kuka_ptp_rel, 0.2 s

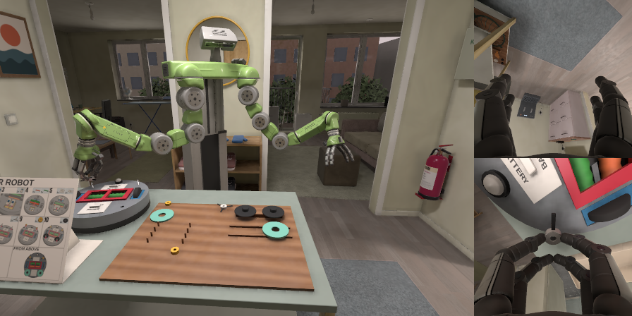R joints 97 0 67 56 104 149 79, -46 -660 124, -24 -12 -96, 43 -90 0, 21, tips 19 -18 146, 18 19 146, -18 8 143, -18 -7 142. L joints 37 27 7 91 149 138 -9, 550 455 73, 41 -14 -90, 32 95 0, 126, tips 18 74 147, 18 -74 147, -18 -74 147, -18 74 147. Torso joints 641. Base. Camera 1104 -776 506, -72 62 -31, 65 76 -1

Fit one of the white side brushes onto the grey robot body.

R: PTP_REL {A1 0.09, A2 0.21, A3 -0.19, A4 -0.06, A5 0.12, A6 -0.11, A7 0.02}
R: GRIP(6.1)
L: PTP_REL {A1 -0.01, A2 -0.05, A3 0.04, A4 0.07, A5 -0.05, A6 0.07, A7 -0.03}
